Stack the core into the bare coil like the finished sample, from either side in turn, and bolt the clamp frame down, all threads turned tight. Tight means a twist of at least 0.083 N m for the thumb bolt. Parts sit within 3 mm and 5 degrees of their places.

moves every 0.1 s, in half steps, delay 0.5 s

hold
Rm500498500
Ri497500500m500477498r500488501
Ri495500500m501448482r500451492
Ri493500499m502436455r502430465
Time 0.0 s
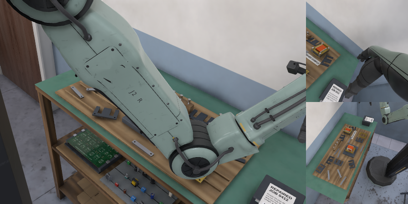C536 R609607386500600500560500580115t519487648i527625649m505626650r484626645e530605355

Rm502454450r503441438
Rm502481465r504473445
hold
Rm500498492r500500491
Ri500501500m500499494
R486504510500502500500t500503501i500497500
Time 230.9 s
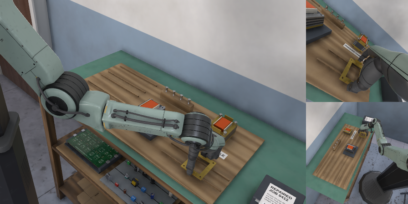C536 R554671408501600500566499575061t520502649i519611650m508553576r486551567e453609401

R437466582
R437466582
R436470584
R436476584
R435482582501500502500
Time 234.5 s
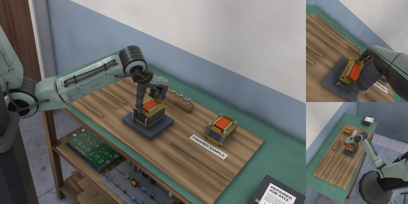C536 R512658464501600500566500575061t520502649i519611650m508553576r486551567e416627420

R500500500t501516501i501484501
R499502498t499500500i500499500
Rt500499500i500501500
hold
Rt501500500i500501500
Rt500499500
Rt500495500i500504500m500500501r500500501
Rt500491500i501504501m500499506r500498506
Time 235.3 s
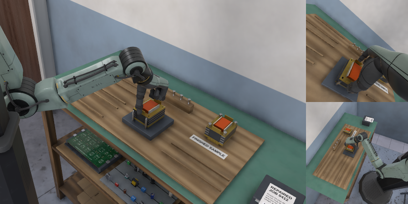C536 R512658463501600500566500575063t519500649i519612650m508553576r486551567e415627420

R500490500t500494500i500506500m500500507r500499506
R500478500i500503500m500500507r500499507
R500472500t500501500i500501500m500500507r500499506
R500474500r500499505
R501482502m500500504r500500503
Rr500500502
hold
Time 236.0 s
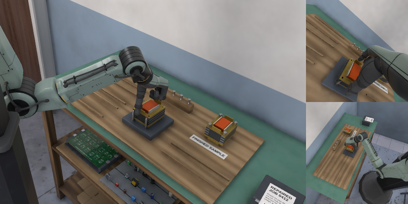C536 R512657463501600500566500575075t520492649i519620650m508553583r487549573e415627420

hold
R514492519500504500500t500503500i500498500
R530486542500508500500t500507500i500494500
R547490566501512502500t500509500i500492500
R561496587500518500500t500510500i500491500
R568500595500520500500t500510500i500490500
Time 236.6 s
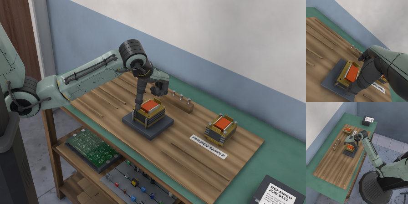C536 R512653464501600500566500575075t520493649i520620650m508553589r487548580e417627420

R565506594502518499500t500511500i500490500
R559522587501518498500t500511500i500490500
R552540577501516496500t500510500i500490500
R538540556501512496500t500509500i500489500
R522530533t500509500i500489500
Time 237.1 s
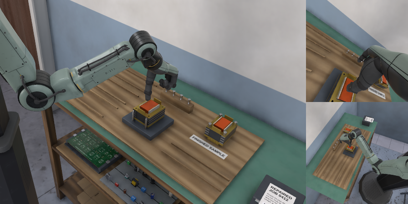C536 R522651477500600499573501568060t520502649i520611650m508553589r487548580e427623427

R510516514503502497500t499509500i500489500
Rt500509500i501489500
Rt500510500i501494500
Rt500499500
Rt501506498i501490498m500500499r500500499
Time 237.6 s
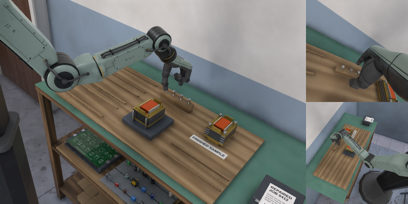C536 R538658499499600499583501556036t520518649i520594650m508553589r487548580e441614439

R501502502t500501500i500498500m499500500r500501500
R500512500t500502500i500498500m499500500r500501500
R498520501t500508499i500494499m500500498r500500498
R498526501t499501500i499501500m501500500r500499500
R498526501t500501500i499503500
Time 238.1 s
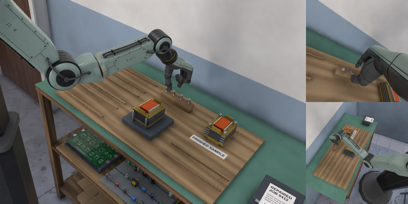C536 R539660501500600500583500555017t520530649i521581650m508553589r487548580e441614440

R500518500t500497501m500500502
R500510500
hold
hold
R500500500
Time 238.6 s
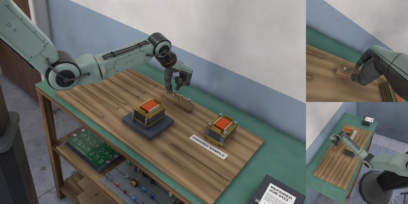C536 R539664501500600500583500555008t520536648i521573649m508553588r487548578e441614440

hold
Rt500503500i500499500
Rt500506500i501496500
Rt500506500
Rt500505500i500496500
Rt500505500i500496500
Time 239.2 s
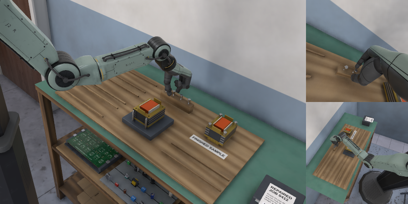C536 R539667501500600500583500555013t520533649i520578650m508553590r487548579e440614440

Rt500505500i500496500
Rt500505500i501496500
Rt500502500i500498500
Rt500507498i501493498m500500498r500501499
Rt501514495i502486495m500499496r500500497
Rt502520492i503481492r500500496
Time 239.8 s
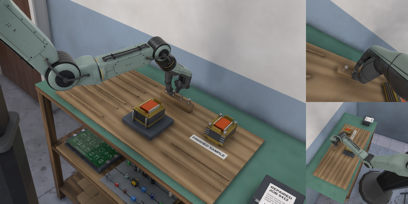C536 R539667501500600500583500555003t520541649i521573650m508553590r487548579e440614440

Rm500500496
Rt502519493i503481493m500500496r500500497
Rm500500496r500500497
Rm500500496r500500497
R500498500m500500496r500501497
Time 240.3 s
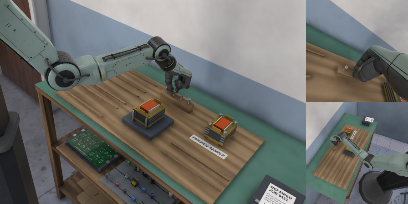C536 R539667501500600500583500555000t520544649i521571650m508553588r487548578e440614440

R500492500m500500496r500501497
R500484500
R500470500m500501497r500501497
R498456499
R487444489
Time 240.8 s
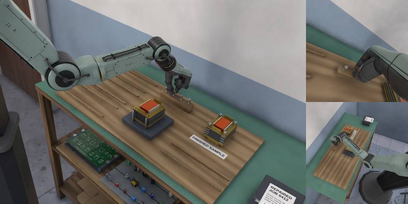C536 R539667501500600500583500555000t520545648i521570650m508552581r487548572e440614440

R474440474m500501499r500502499
R457442458
R441448444
R434454435
R433458431
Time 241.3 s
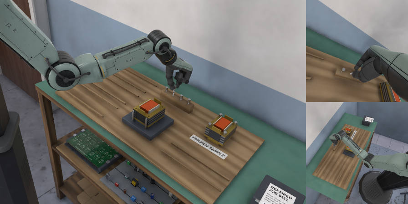C536 R538659501501600501583499555000t520545648i521570650m508553577r487550568e441614440

R437472436
R445488445
R463502463
R480512479
hold
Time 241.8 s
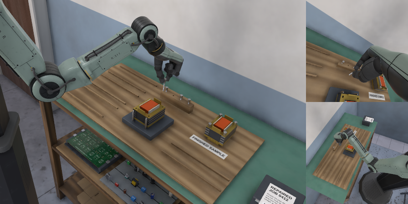C536 R524644487502600501583498555000t519545648i521570650m508554576r487552567e431621433

R498504499
hold
hold
hold
R500502500
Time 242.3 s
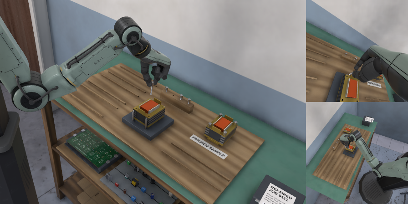C536 R513642476501600501583499555000t519545648i521570650m508554576r487552567e420625426

R500506500
R500510500
R500510500
R500510500
R500510500
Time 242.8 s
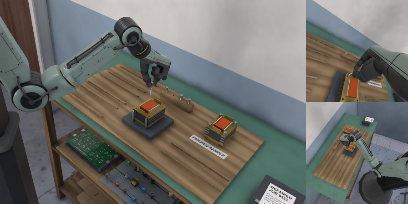C536 R513642476500600500583499555000t519545648i521570650m508554576r487552567e420625426

R500510500
R500510500
R500510500t503519493
R500510500
R500510500
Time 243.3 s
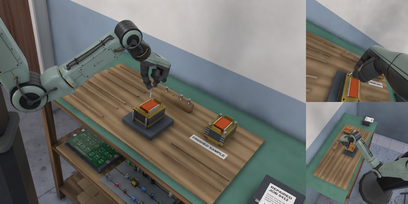C536 R513645476500600500583500555000t519545648i521570650m508554576r487552567e419626425

R500512500
R500510500
R500510500
R500510500
R500510500
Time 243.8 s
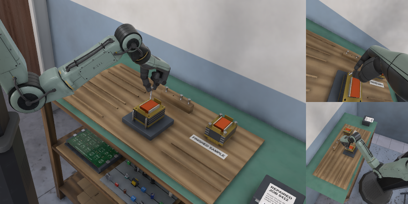C536 R513648476500600500583500555000t520545648i521570650m508554576r487552567e418626425

R498510501
R498512501
R500512500
R500510500
R500510500
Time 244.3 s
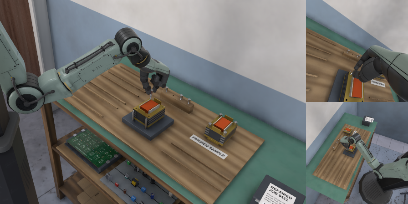C536 R513651476500600500583500555000t520545648i521570650m508554576r487552567e417626425

R500510500
R500510500
R500510500
R500510500
R500510500
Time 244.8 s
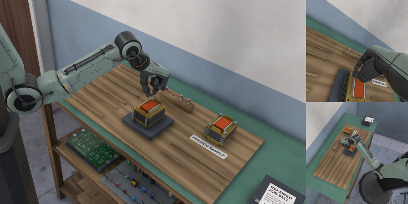C536 R513654476500600500583500555000t520545648i521570650m508554576r487552567e416627424

R500510500
R500506500
hold
hold
R502502501t502510497i501491497
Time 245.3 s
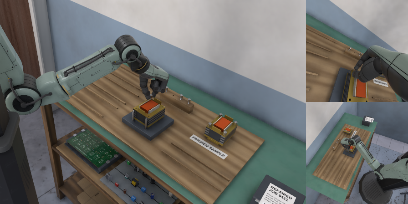C536 R513657476500600500583500555000t520545648i521570650m508554576r487552567e415627424

R502504501t500501500i500500501
Rt500499500i500501500
hold
Rt500500499i500501499
Rt500500499i500502500
Rt500496500i499505500m500500501r500500501
Rt500491500i499508500m500501504r500498505
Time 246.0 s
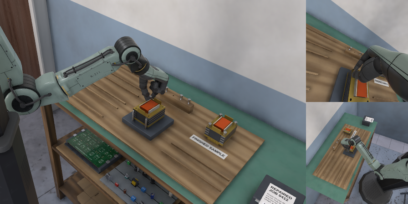C536 R513658476500600500583500555000t520543649i522569650m508554576r487552567e415627424

R500502500t500490500i499506500m500498508r500497508
Rt499491500m500498509r500497508
Rt500494501m500499507r500499506
Rt500496501m500501504r500500504
Rm500500503
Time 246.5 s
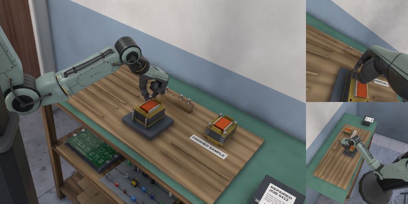C536 R513658476500600500583500555004t520540648i521572650m508554576r487552568e415627424

Rr500500502
R498494501t500499500m499500502
R500484500
R512472507500496500500t500503500m500500501
R527464513500488500500
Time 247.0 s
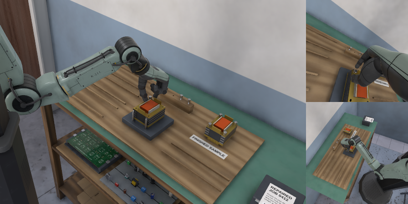C536 R513658476500600500583500555016t519531649i521578650m508553587r487549578e415627424

R549474526500478500500t500503500
R569488539498470501500
R576504543500466500500
R576516541502466499500
R568524537502470499500
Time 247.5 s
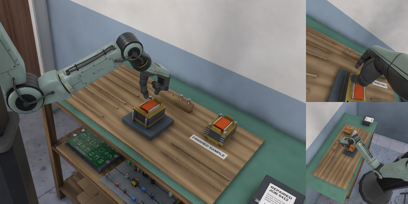C536 R515654477500600500582499558015t519531649i521578650m508553589r487549580e417626424

R558526532501474498500
R554526529501476498500
R544522525501480498500
R534518518502486499500
R519512509500492500500
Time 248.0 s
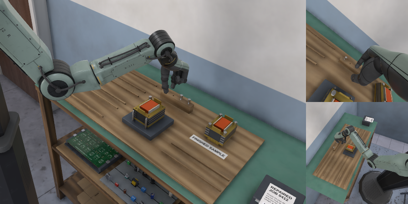C536 R534654488500600500561500579013t520533649i521578650m508552589r487549580e439617431

hold
hold
hold
hold
R500512500
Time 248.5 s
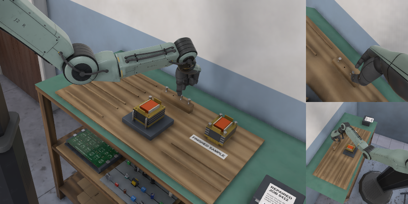C536 R546660494499600500545500589013t520533649i521578650m508552589r487549580e455605436

R498522501
R498524501
R498524501
R500518500
R500510500
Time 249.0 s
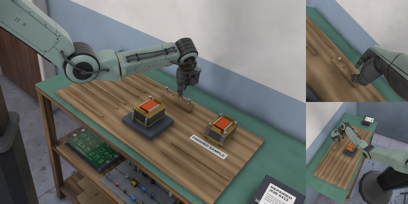C536 R547660494500600500545500589013t520533649i521578650m508552589r487549580e456604437

hold
hold
hold
Rt500503500i500499501
R500500500t500505500i500497501
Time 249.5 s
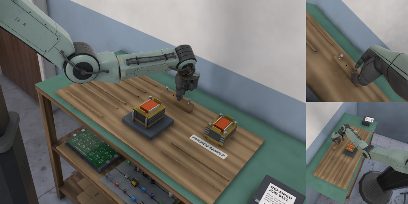C536 R546666494500600500545500589013t520533649i521578650m508552589r487549580e456604437

Ri500496500
Rt500504500i501494500
Rt500504500i501494500
Rt500504500i501495500
Rt500504500i501494500
Rt500504500i501494500
Rt500504498i500495498r500500499
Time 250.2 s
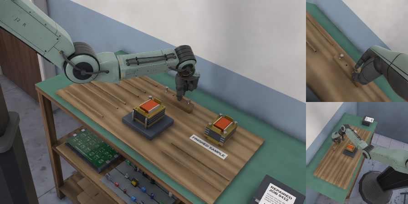C536 R546667494500600500545500589008t520537649i521576650m508552589r487549580e456604437

Rt501512496i502489495m500500497r500500497
Rt502519493i503482492m500499496r500500496
Rt502519493i503481492
Rm500500496r500500497
Rm500500496r500500497
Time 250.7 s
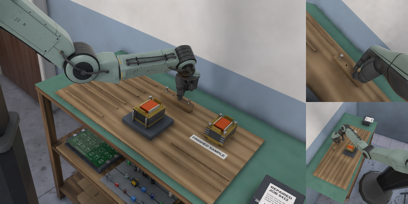C536 R546666494500600500545500589001t520541649i522569651m508552589r487549580e456604437

Rt503518494m500500496r500500497
Rm500500496r500501497
Rm500500496r500501497
R500496500
R500490500m500501497r500501497
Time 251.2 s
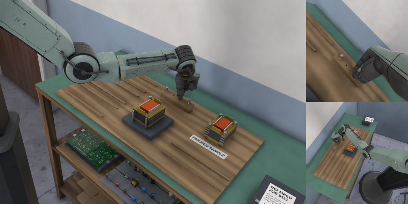C536 R546667494500600500545500589000t519543648i522568650m508552585r487549576e456604437

R500476500
R498462499
R493450491m500501499r500501498
R486442479
R473440462500500500500
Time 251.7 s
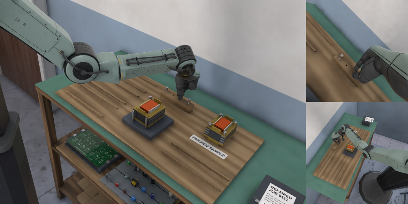C536 R546666494500600500545500589000t519543648i522568650m508552579r487550571e456604437

R457444443
R449450429
R446454424
R446464426
R450480431
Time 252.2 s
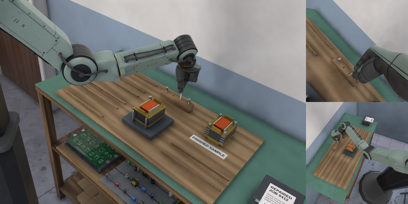C536 R545655492500600500545500589000t519543648i522568650m508554576r487551567e455606435

R460496447
R476506465
R489508482
R495506495
hold
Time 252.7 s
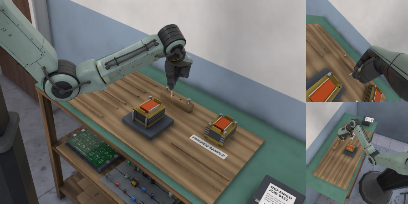C536 R531641474501600501545499589000t519543648i522568650m508554576r487551567e443616426

hold
R500500500
R500502500
R500504500
R498508501
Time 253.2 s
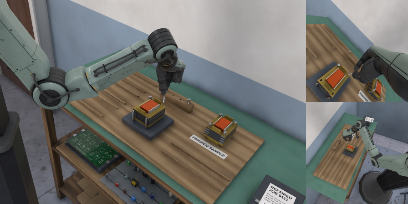C536 R525642465500600500545500589000t519543648i522568650m508554576r487551567e438619422

R498510501
R498510501
R498510501
R500510500t504519493i503482493
R501510502
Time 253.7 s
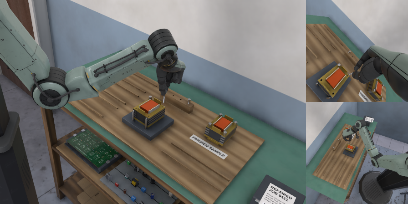C536 R525642465500600500545500589000t519543648i522568650m508554576r487551567e438619422

R500510500
R500510500
R500510500
R498512501
R500512500
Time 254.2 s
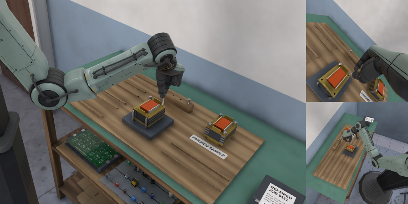C536 R525645466500600500545500589000t519543648i522568650m508554576r487551567e437619422

R500510500
R500510500
R498510499
R498510499
R500510500
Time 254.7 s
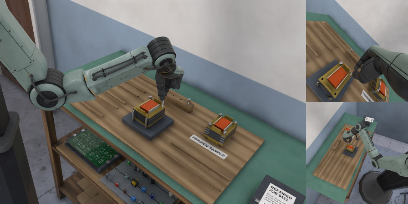C536 R525649466500600500545500589000t520543648i522568650m508554576r487551567e436620422

R500510500
R500510500
R500512500
R500510500
R500510500
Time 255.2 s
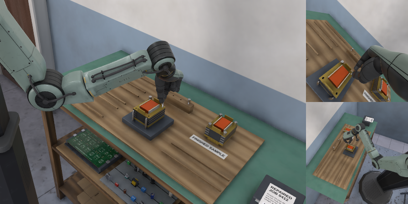C536 R524652466500600500545500589000t520543648i522568650m508554576r487551567e435620422

R500510500
R500510500
R500510500
R498510501
R498508501
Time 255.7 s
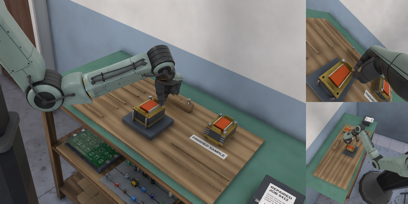C536 R525655466500600500545500589000t520543648i522568650m508554576r487551567e434621422

R500504500
hold
hold
hold
hold
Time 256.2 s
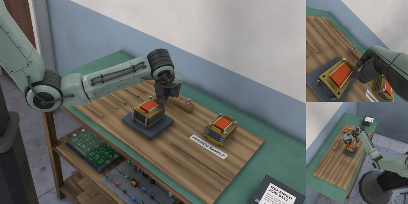C536 R525657466500600500545500589000t520543648i522568650m508554576r487551567e433621422

R500500500t503514496i503486495
Rt501505499i501495499
Rt500499500i500501500
R498502501
hold
Rt500499500i500501500
Rt500497500i499503500
R500500500t500492500i498508500m500499503r500499504
R500492500t500490500i499508500m500498505r500498506
R502478501t500491500m500499509r500499506
R518468512500508500500t500498501r500499507
R537466527500518500500t500502501m499501505r500499506
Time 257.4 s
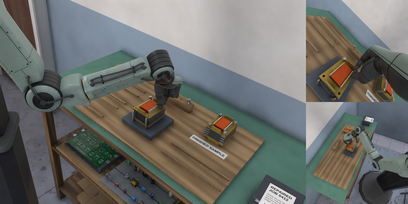C536 R525658466500600500545500589002t520541648i522570650m508554576r487551567e433621422

R560484546500530500500r500499505
R580510563500542500500t500502500m500500503
R587528567499546498500
R586536565499544498500m500500502r500500501
R569530554501536496500m500500502
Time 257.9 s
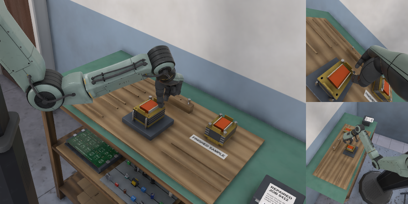C536 R526654467500600500547500588016t519531648i521579650m508552585r487549574e435620422

R546520537501526496500
R524510518501514496500
hold
hold
hold
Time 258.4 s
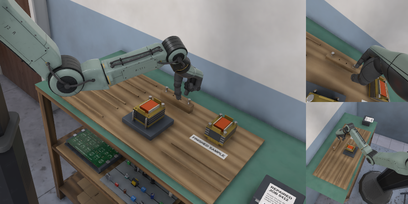C536 R547657482498600499576502565013t520534649i521579650m508553588r487548579e448612433

R500512500
R499524502
R499528502
R500526500
R500518500
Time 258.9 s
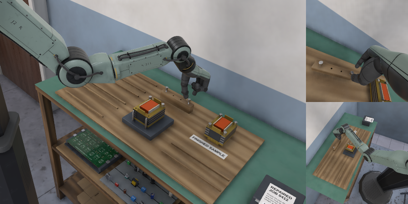C536 R554660487500600500583500555013t520534649i521579650m508553590r487548580e451608436

R500510500
hold
hold
hold
Rt500504500i500496500
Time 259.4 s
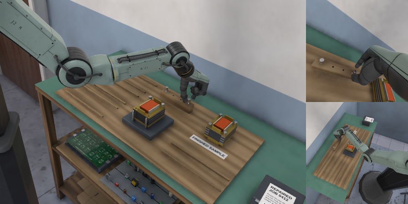C536 R554666488500600500583500556013t520534649i521579650m508553590r487548580e451609436

Rt500505500i500495500
Rt500505500i500495500
Rt500505500i501495500
Rt500505500i501495500
Rt500505500i501495500
Rt499505500i500495500
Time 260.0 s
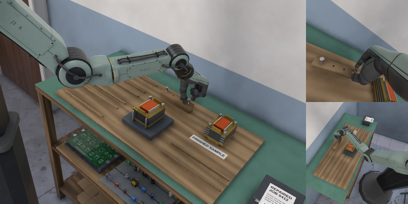C536 R554667488500600500583500555010t520536649i521577650m508553590r487548580e451609436

Rt500504498i500496498m500500499
Rt501511496i502488496m500500496r500500497
Rt502519493i503482493r500500496
Rt502520493i503481493m500500496
Ri503481493m500500496r500500497
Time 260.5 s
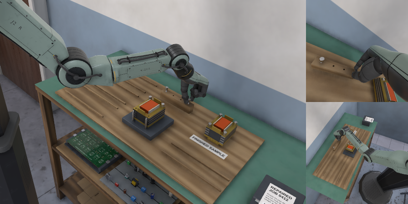C536 R554667488500600500583500555000t520542649i522571651m508553590r487548580e451609436

Rm500500496r500500497
Rt503519493m500500496r500500497
Rm500500496r500501497
R498496501m500500496r500501497
R498488501
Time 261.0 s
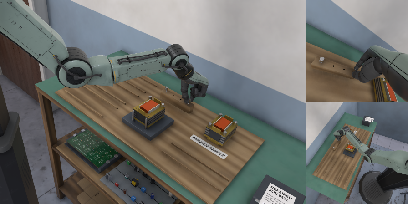C536 R554667488500600500583500555000t519544648i522569650m508553585r487549576e451609436

R499472498m500500497r500501497
R499456498
R489444489m500501498r500501498
R470440475r500501498
R453444459
